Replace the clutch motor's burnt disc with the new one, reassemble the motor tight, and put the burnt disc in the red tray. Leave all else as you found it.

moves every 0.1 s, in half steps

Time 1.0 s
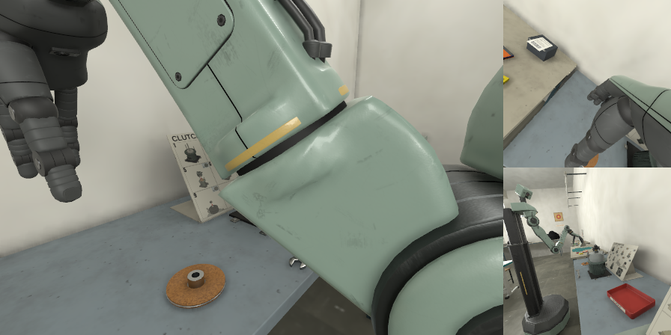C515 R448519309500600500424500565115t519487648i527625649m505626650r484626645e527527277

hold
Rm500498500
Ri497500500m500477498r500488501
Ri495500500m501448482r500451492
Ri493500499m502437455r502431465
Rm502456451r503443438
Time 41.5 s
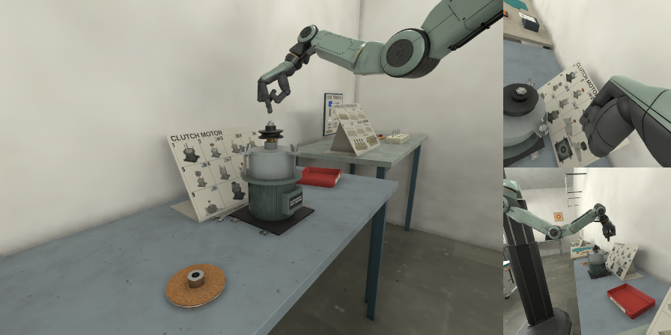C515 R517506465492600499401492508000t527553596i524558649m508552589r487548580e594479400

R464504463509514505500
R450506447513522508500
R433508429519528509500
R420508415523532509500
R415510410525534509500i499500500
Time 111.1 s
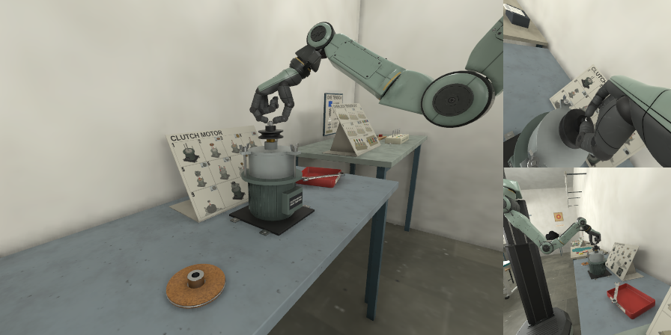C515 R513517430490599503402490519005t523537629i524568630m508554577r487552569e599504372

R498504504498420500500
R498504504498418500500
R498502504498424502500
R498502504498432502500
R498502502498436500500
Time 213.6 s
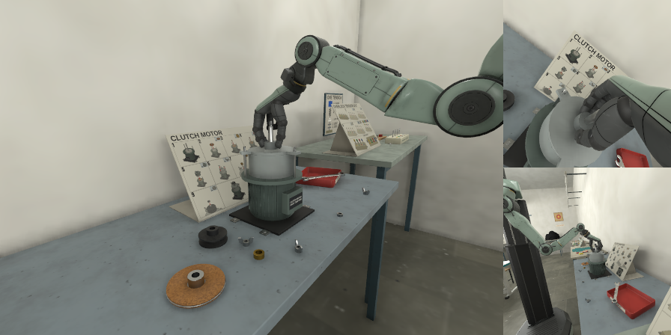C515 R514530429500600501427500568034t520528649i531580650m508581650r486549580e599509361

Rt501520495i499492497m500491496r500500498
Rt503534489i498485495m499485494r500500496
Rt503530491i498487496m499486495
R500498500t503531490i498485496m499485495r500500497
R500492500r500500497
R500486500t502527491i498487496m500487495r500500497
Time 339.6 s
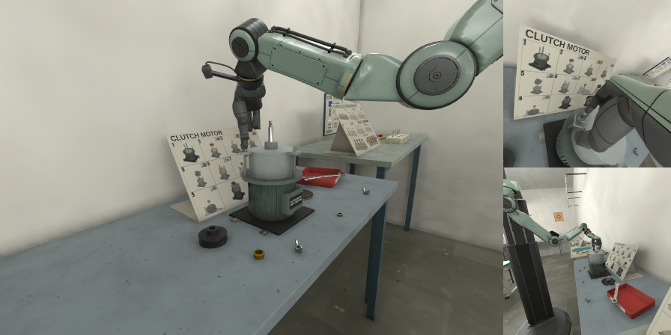C515 R495528420500600500496500600025t519526649i520589650m508552589r487548579e576497356

R524502483i499500500
R519502478i499498499
R512500473i499496499
R504500472i500495499
R493500475i500494500
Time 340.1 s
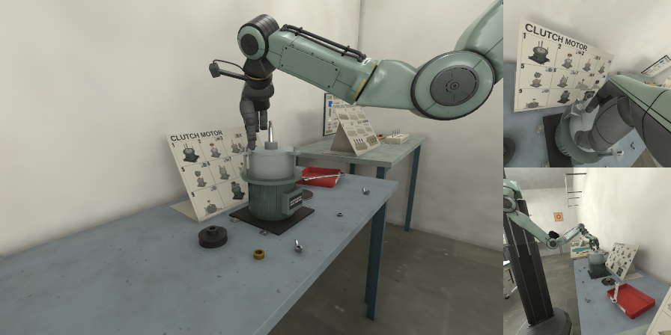C515 R499528415500600500496500600026t519526649i519591650m508552589r487548579e579500353

R487500478i500493500
R482500484i500493499
R477500489i500493499
R472500498i500494499
R473498507
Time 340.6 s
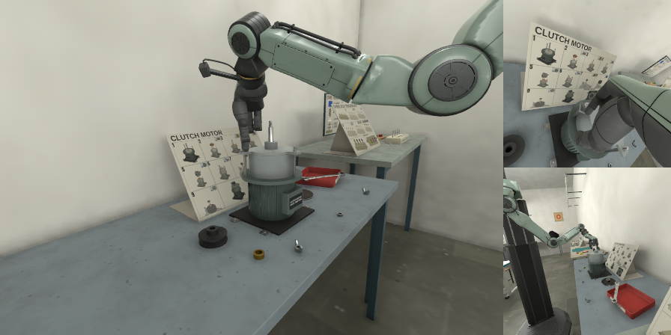C515 R494528411500600500497500600023t519526649i520584650m508552589r487548579e576498352

R476500515
R479500520i499500500
R487502524i499502500
R492500527i499504501
R501502526i498505501
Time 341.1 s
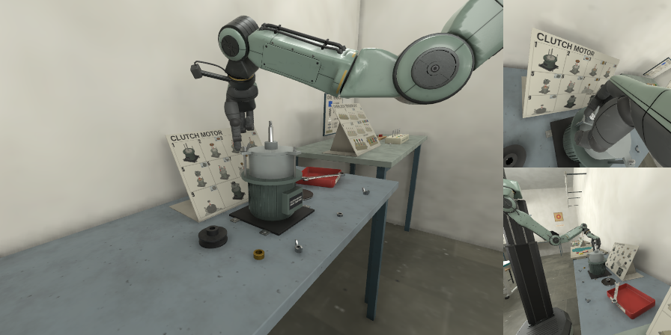C515 R490528416500600500496500600021t519526649i520580649m508552589r487548579e572494355

R509502523i498506501
R516500520i498507501
R522500515i498508501
R528500506i498507500
R529500498
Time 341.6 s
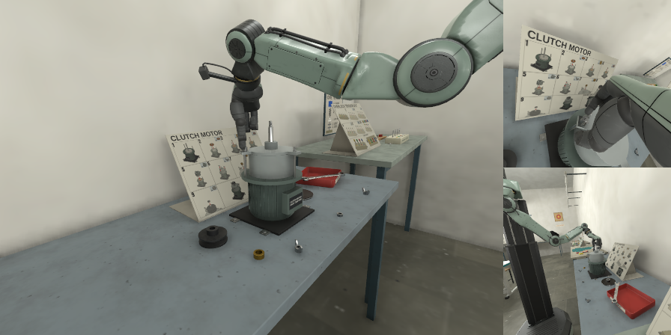C515 R494528420500600500496500600024t519526649i519587650m508552589r487548579e575496357

R527500491
R526502485
R519502478i499498500
R512500473i500497500
R504500472i500495500
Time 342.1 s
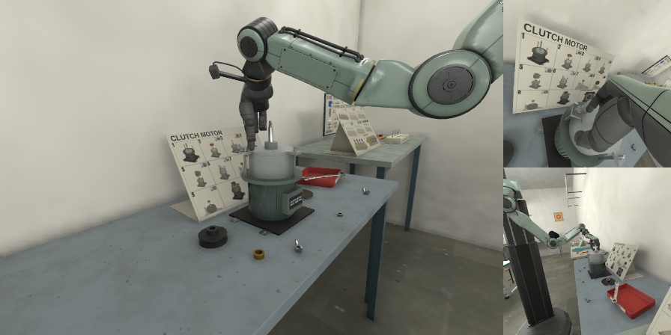C515 R499528416500600500496500600027t519526649i519592650m508552589r487548579e579500354

R497500473i500493500
R491500479i500492499
R482500484i500492499
R477500489i500493499
R474500495i500494499
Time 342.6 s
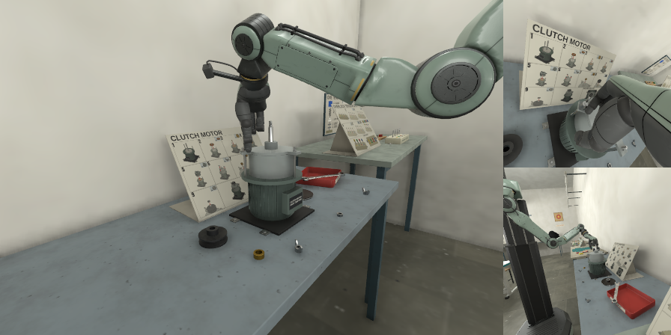C515 R496529411500600500497500600024t519526649i519586650m508552589r487548579e577499352

R473498505i500495499
R474500513
R477500519i499500500
R485502524
R492502527i499504501
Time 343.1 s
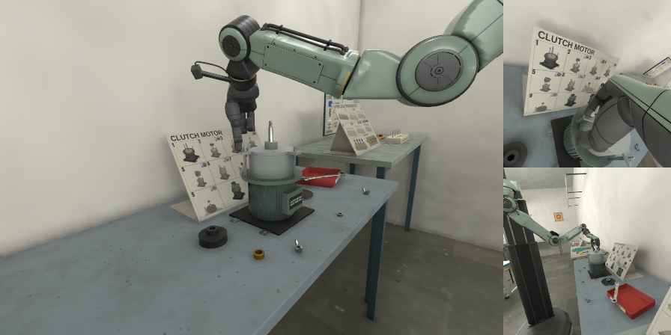C515 R490528414500600500496500600021t519526649i520580649m508552589r487548579e572494354

R499502526i499505501
R507502523i498506501
R513500522i498507501
R520500517i498508501
R525500507i498507501
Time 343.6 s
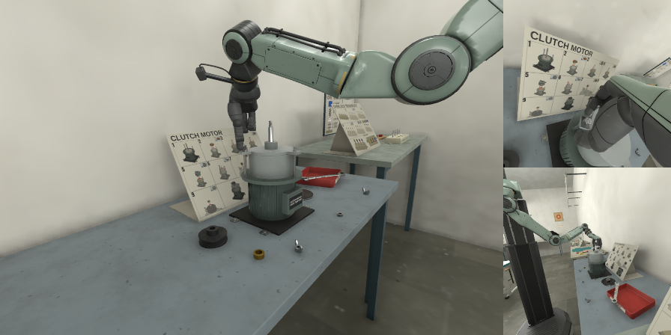C515 R492529420500600500496500600023t519526649i520584650m508552589r487548579e573494357

R529500498
R529500492i499503500
R526502485
R521502480i500498499
R513500476
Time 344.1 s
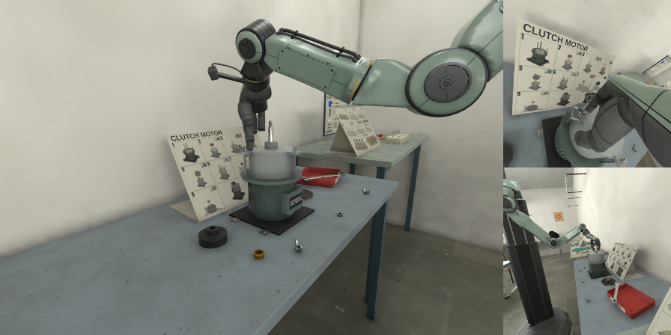C515 R499529418500600500496500600026t519526649i519591650m508552589r487548579e579499355

R505500474i500495499
R499500480i500494499
R494500485i500492499
R491500489i501491499
R489500489i501490499
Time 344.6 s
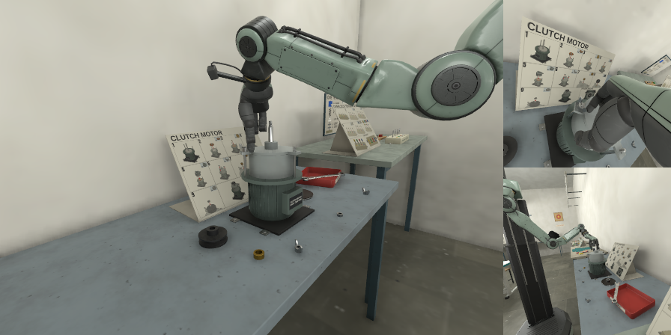C515 R499529414500600500497500600027t519526649i519592650m508552589r487548579e579500353

R489498489i501489499
Ri501487499
Ri501487499
Ri502486498
Ri502485498
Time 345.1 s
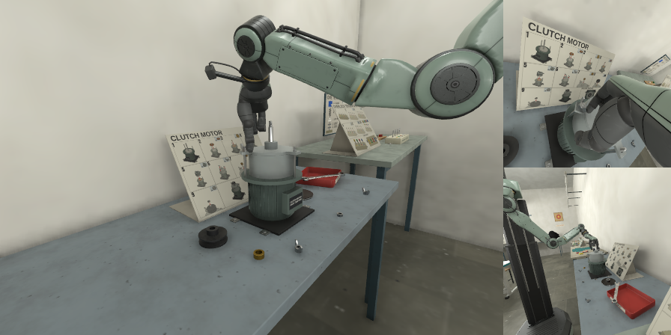C515 R498529413500600500497500600026t519526649i519590651m508552589r487548579e578500352

R495500495t500501500i501492499
R500496502t501500500i501495499
R505492509t501509499i502487498m500500499r500500499
R505480511t502523494i504475494m500500497r500500497
R503470508t503534488i506465488m500500496r500500496
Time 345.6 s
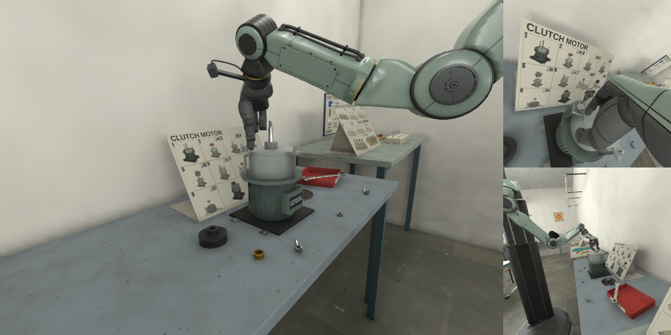C515 R499527415500600500496500600009t521537647i521577648m508552588r487549578e579500353

R501468504500498500500t503528490i505472490m500500496r500500496
R500466502500494500500t498481506i497519506m499500503r500500503
R503458504500490500500t498479506m500500503
R511448509500484500500m500500503
R530436530500476500500m500500502
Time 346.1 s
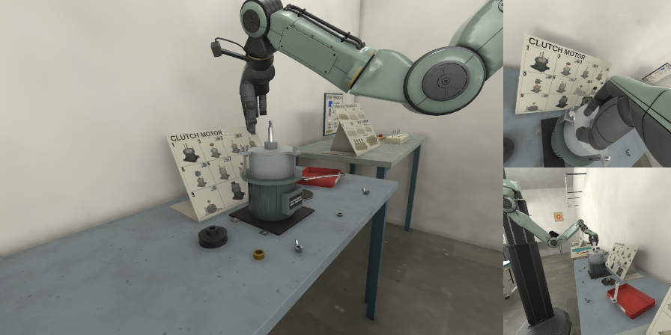C515 R500516416500600500488500599017t520531648i520582650m508552588r487548579e578498355

R556434554500468500500t500498500
R579462573500464500500
R592496583500464500500
R596522581498464500500
R597538575498462500500
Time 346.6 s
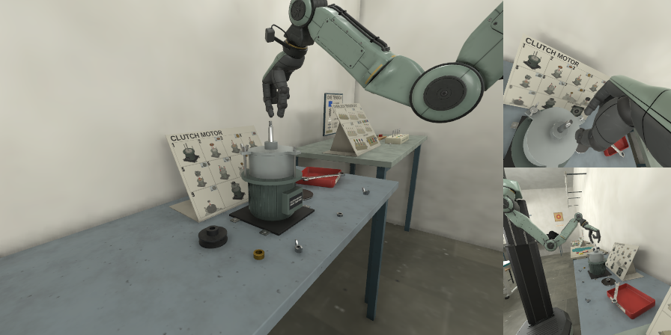C515 R521509435500600500456500590019t520529648i520583650m508552590r487549579e592503366

R598548569500462500500
R598554565500464500500
R599560559500464502500
R600566553502462502500
R599570547502464500500
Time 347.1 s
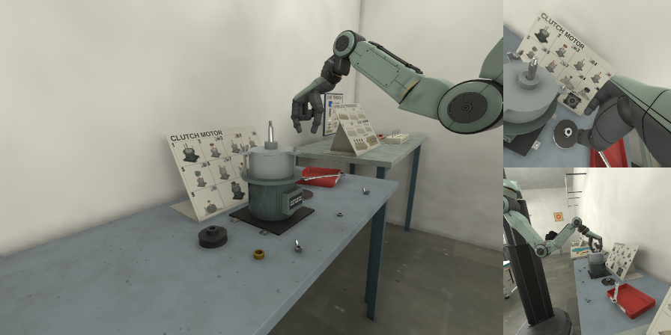C515 R549525453500600500427500568019t520529648i520583650m508552590r487549579e612509371

R599570543500464500500
R600572539500462500500
R600574535500462500500
R601576531500464498500
R599576527500464498500
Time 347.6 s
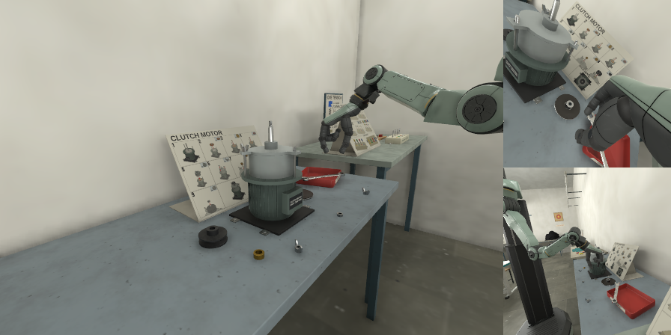C515 R574543462500600500409500541019t520529648i520583650m508552590r487549579e626510375

R598578523500462500500
R596582521500462500500
R586576517500466498500
R573568513502472498500
R553554509502478498500
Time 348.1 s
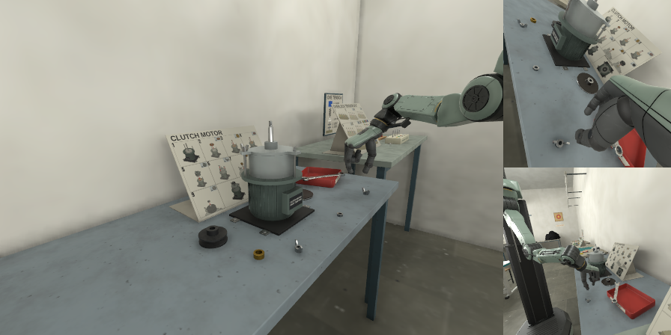C515 R601567468499600500400499505019t520529648i520583650m508552590r487549579e635504386

R536540505500484498500
R518532502500490498500
R508528501
R502516502
R500504500500500500500
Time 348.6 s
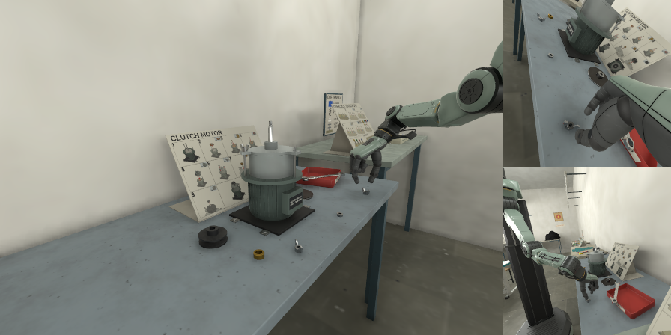C515 R606576469500600500400500497019t520529648i520583650m508552590r487549579e637501391

hold
hold
R500516500500496500500t500501500i500499500
R498530500500494500500t500505500i500495500
R498528502500496500500
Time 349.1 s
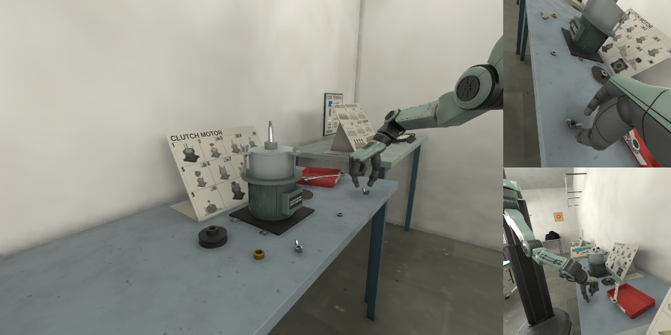C515 R606580469500600499400500494015t520532648i520580650m508552590r487549579e637499393

R500522502502496500500t500501500i500499500
R500518498500496500500t500507498i501492498m500500499r500500499
R500512500500498500500t499500500i500499500m500501500r500500501
R500506502t500502500i500498500r500499500
Rt501509498i501491497m500500497r500500498
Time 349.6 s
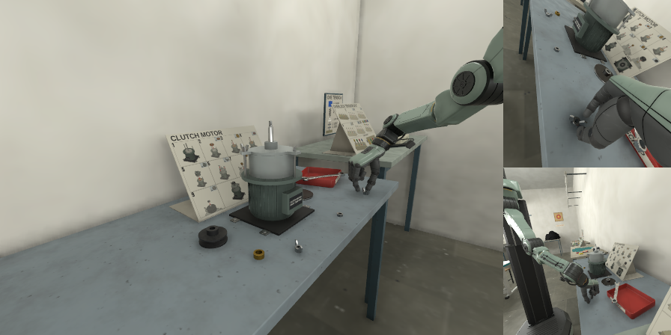C515 R606584469500600500400500492010t519536648i521576650m508553589r487548580e637496397

Rt500499501i499502501m500500501r500501500
Ri499505501m500500501r500500501
Rt499496502i499505502
Rt500503500i500497500
Rt500506500i500495500
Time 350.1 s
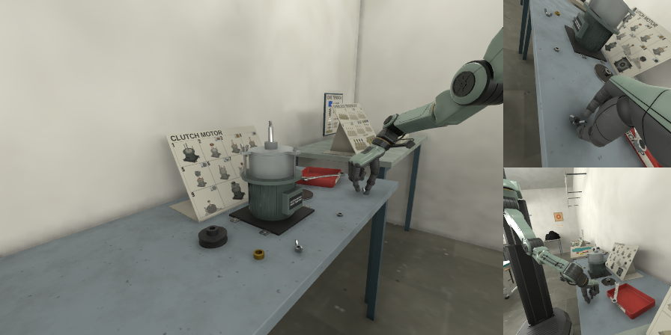C515 R606583469500600500400500492009t519536649i521576650m508553589r487548580e637496396

Rt500506500i501494500
Rt500505500i501495500
Rt500505500i501495500
Rt500505500i501494500
Rt500505500i500494500
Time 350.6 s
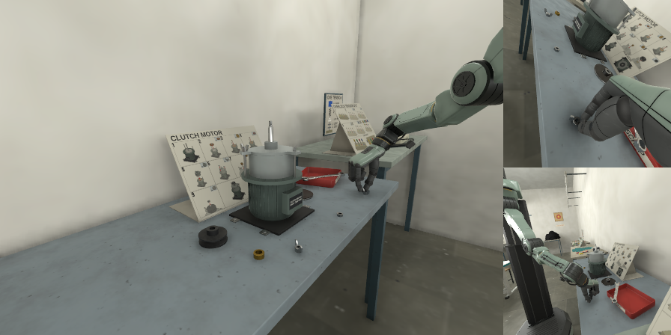C515 R606583469500600500400500492000t520546649i522567651m508553589r487548580e637496396

Rt500505500i500494500
R500492500t500503498i500496498r500500499
R500484498t501508497i502491496m500500497r500500497
R498478498t502514495i502489495m500499496r500500496
R494472499t502516495m500500496r500500496
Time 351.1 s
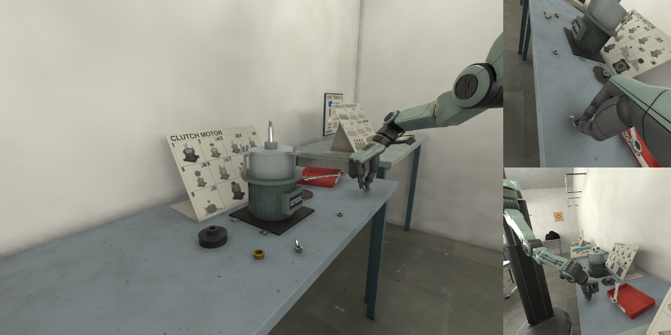C515 R606580469500600500400500492000t519546649i522564651m508552586r487548576e637498394

R476460497m500500496r500500496
R457450492t502512495i502489495m500500496r500500497
R435438488t501511496i502487495m500500496r500500497
R419432485m500500496r500501497
R413432485500502500500
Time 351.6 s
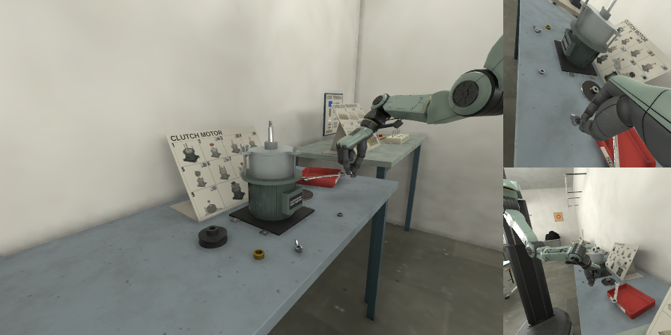C515 R590563466500600501400500492000t519548648i522565650m508553580r487549571e631502389

R411434484t502511497m500500497r500501497
R411438484
R409436484498502502500m500501497r500501498
R407438484
R407440484r500502499
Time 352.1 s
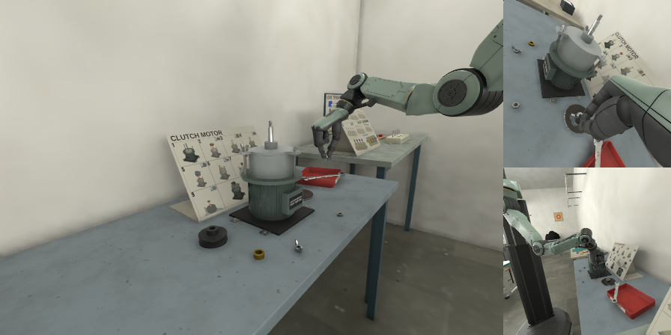C515 R564546462500600500400500494000t519548648i522565650m508554576r487550568e620502388

R407440484500502500500
R407442484
R405444484
R403444483
R405446484500502502500
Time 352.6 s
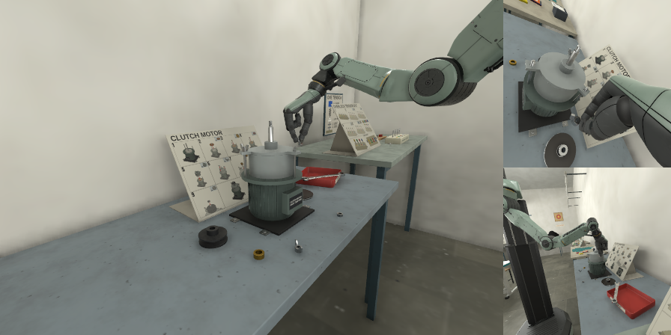C515 R540531458501600500400501495000t519548648i522565650m508554576r487552568e607495390

R407452484
R419462485
R437472488
R455484492
R469496494
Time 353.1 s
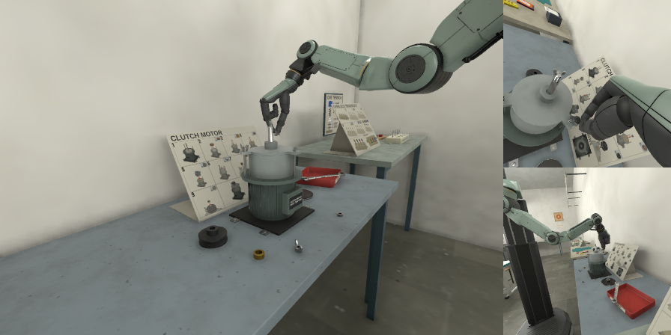C515 R519522454501600500400501496000t519548648i522566650m508554576r487552568e596488392

R482506496500502502500
R490512497
R496510499
R500502500502500500500
hold
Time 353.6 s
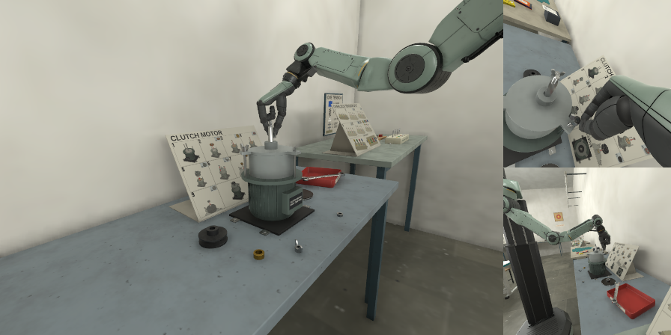C515 R517524454500600500400500496000t519548648i522566650m508554576r487552568e595488391

hold
R502500498
R504502499
R502504500
R500506500
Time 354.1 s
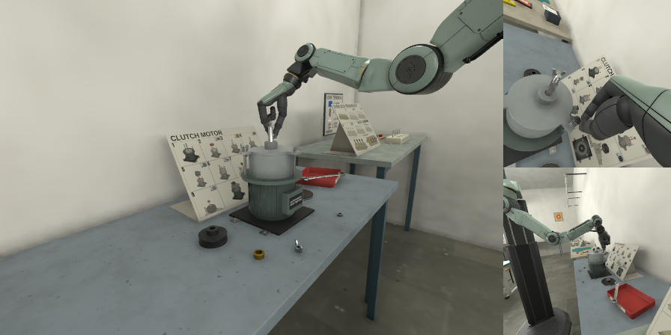C515 R518525454500600500400500496000t519548648i522566650m508554576r487552568e595489391

R500506500
R500508500
R500508500
R502506500
R502504500
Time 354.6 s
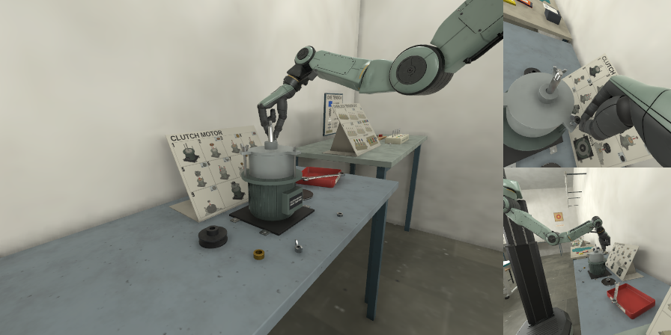C515 R518527454500600500400500496000t519548648i522566650m508554576r487552568e595489391

R500504500
hold
hold
R500500498
hold
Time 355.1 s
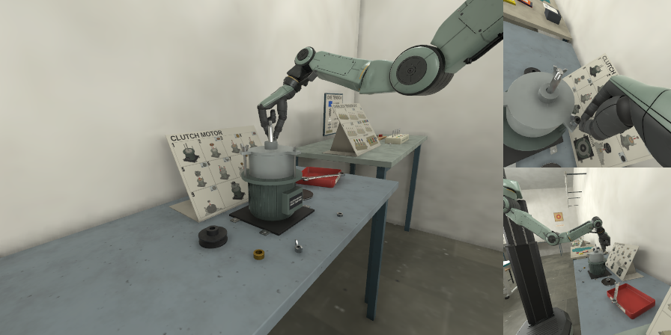C515 R518527454500600500400500496000t519548648i522565650m508554576r487552568e595489391

Rt502508497i502490497
R500502500t501503499i501497499
R500506500t500499500i500500499
Ri500501500
R502504500t500499500
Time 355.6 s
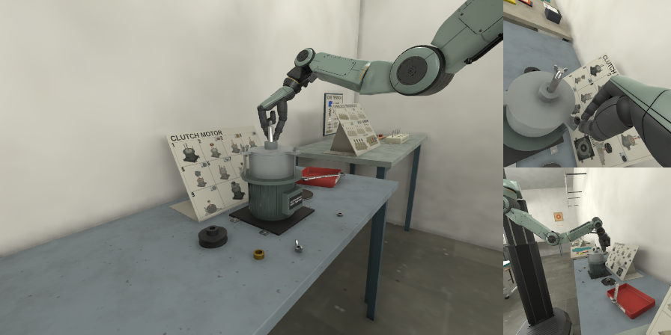C515 R518528454500600500400500496000t519546649i522567650m508554576r487552568e595489391

Rt500499500i500501500
Rt500497500i499503500
Rt500493500i498507500m500499503r500499503
Rt500490500i498509500m500500505r500499506
Rt500489500i499510500m500497507r500499506
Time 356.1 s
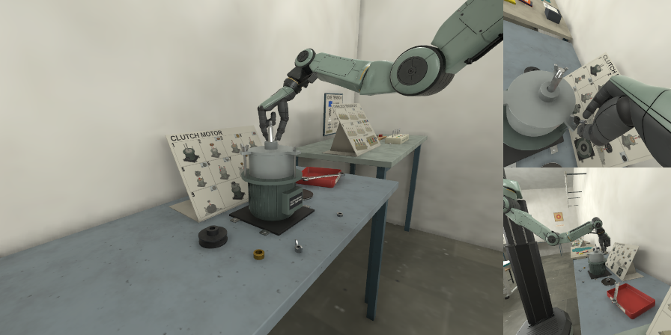C515 R518529454500600500400500496008t519537649i521575650m508553580r487551572e595490390

R500498498t500489500i499511500m500499508r500499506
R509496495t500491500i499509500m500501505r500498505
R517496494m500502504r500498505
R519496492m500500503
R517494492m499500502
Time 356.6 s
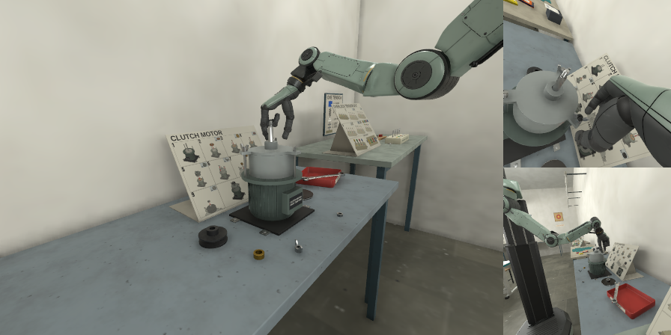C515 R521527452500600501400500496023t519527649i520586650m508552588r487548579e597492389

R513496496m499500502
Rm500500501
hold
hold
R507500509
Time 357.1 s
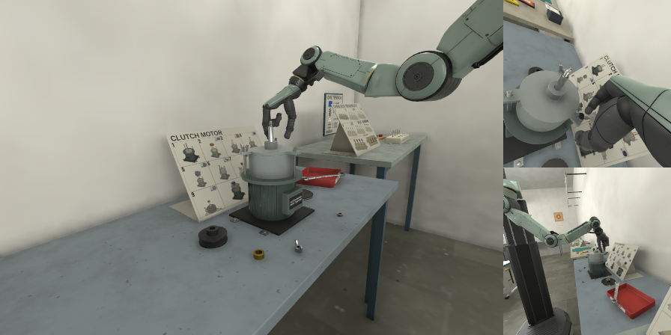C515 R522527452500600500400500496024t519527649i520586650m508552589r487548580e598492389

R516500518
R522500517
R527500510i500497499
R528502502i500496499
R527502495i500495499
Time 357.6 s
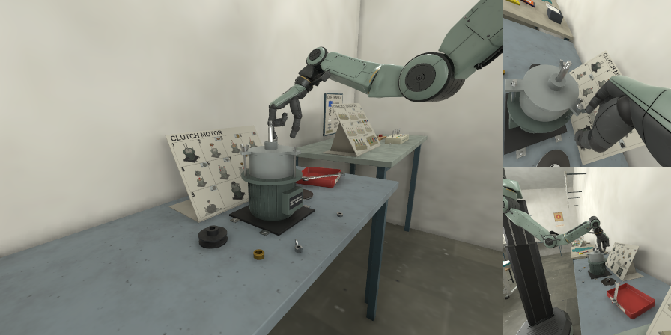C515 R528527455500600500400500496025t519527649i519589650m508552589r487548580e601493390

R522500487i500494499
R515500480
R507502475i501494499
R500500472
R491500473i500497500
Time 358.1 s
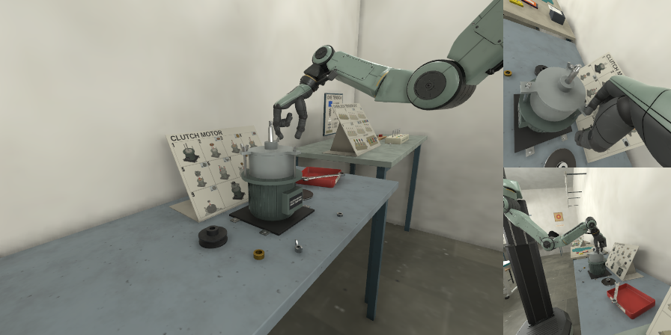C515 R531527449500600501400500497022t519527649i520582649m508552589r487548580e603497386

R485500476
R480500481i499501501
R476500487i499503501
R472502494i499504501
R474502501i499506501
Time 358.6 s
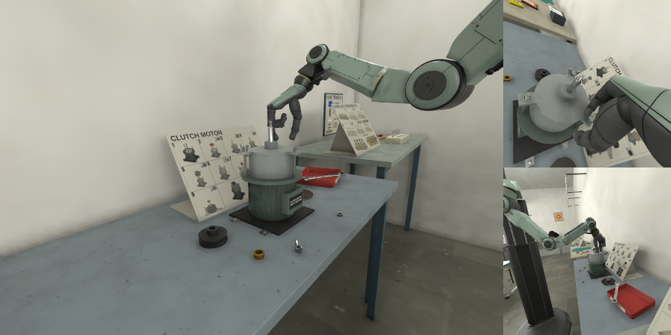C515 R525528446500600500400500497021t519527649i520580650m508552589r487548580e601498384

R477500509i499507501
R480498516i499508501
R489500523i499507500
R497500526
R505500527
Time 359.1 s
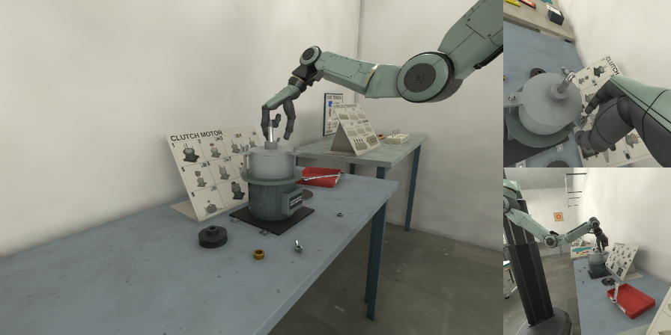C515 R522528450500600500400500496024t519527649i520588650m508552589r487548580e598493388

R511500526i499502500
R519500523i499500500
R524500519
R527500512i499497500
R528502504i499495500
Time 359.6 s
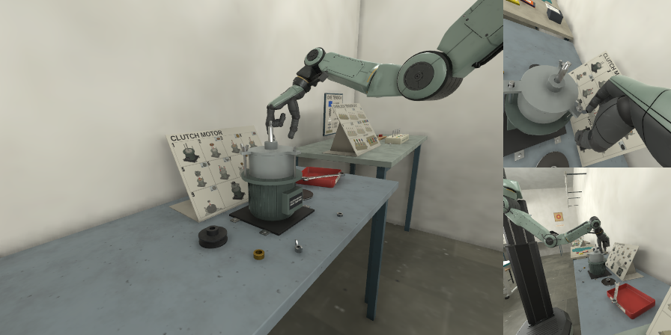C515 R527528455500600500400500496026t519527649i519591650m508552589r487548580e600492390

R527502495i500494499
R522500487i500492499
R515500480i500492499
R509500475i500493499
R501500474i500494499
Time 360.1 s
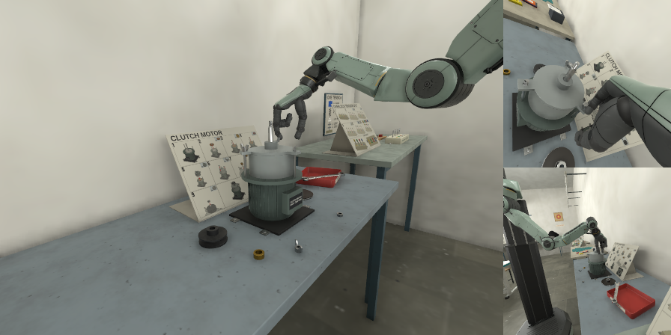C515 R531528451500600501400500497023t519527649i520585650m508552589r487548580e603497387

R493502473
R485502476
R480500479i499500500
R478500485i499502501
R473502490i499504501
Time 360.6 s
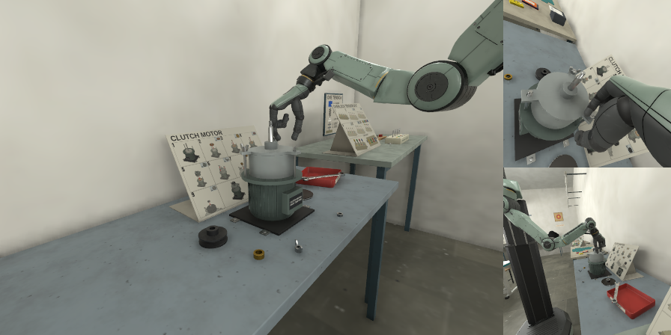C515 R527528446500600500400500497021t519527649i520580649m508552589r487548580e602498384

R474502501i498505501
R477502507i498506501
R480500516i498507501
R485500522i498508501
R495498526
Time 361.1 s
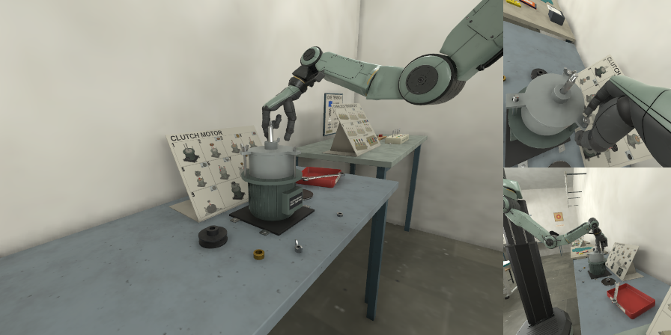C515 R521528449500600500400500496023t519527649i519585650m508552589r487548580e598495386

R503498527
R511500526
R517500524i499501499
R524500519i499499499
R527502512i500497499
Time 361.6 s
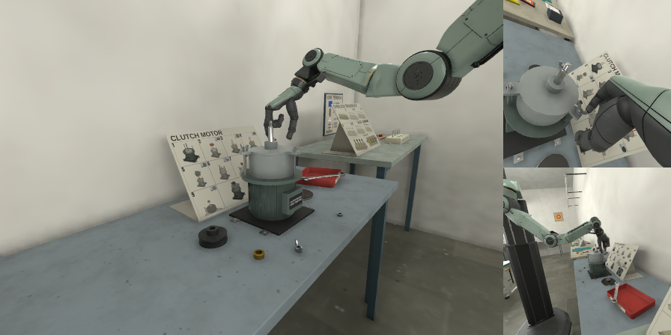C515 R524528454500600500400500496026t519527649i519591650m508552589r487548580e599492390

R528502504i500495499
R527500497i500494499
R523500491i500493499
R516500482i500493499
R509500477i500493499
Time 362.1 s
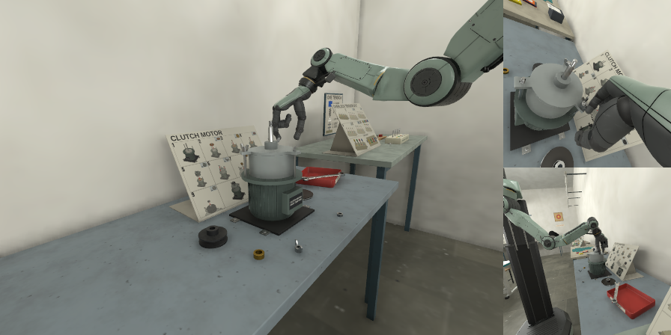C515 R531529453500600501400500497024t519527649i519587649m508552589r487548580e603495388

R503500474i500494500
R496500471
R487502472
R480502479
R476502485i499502500
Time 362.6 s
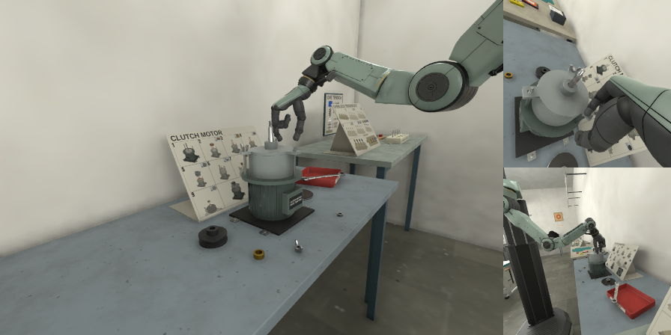C515 R528529447500600500400500497021t519526649i520580649m508552589r487548580e603498384

R473502490i499503500
R472502496i499505501
R477500505i498507501
R480500514i498508501
R485500520
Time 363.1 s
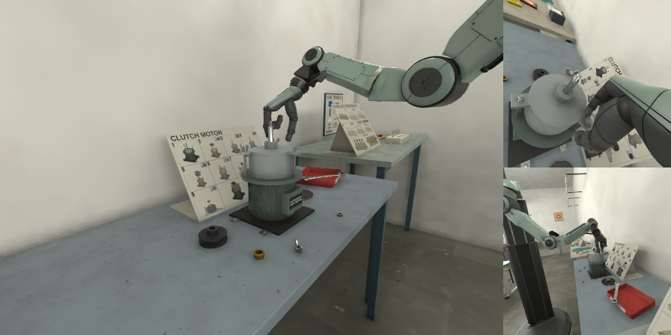C515 R523529447500600500400500496022t519527649i520583650m508552589r487548580e599496385

R493500525i498506501
R500498528i499505500
R509500527i499504500
R517500524
R521500521i499499500
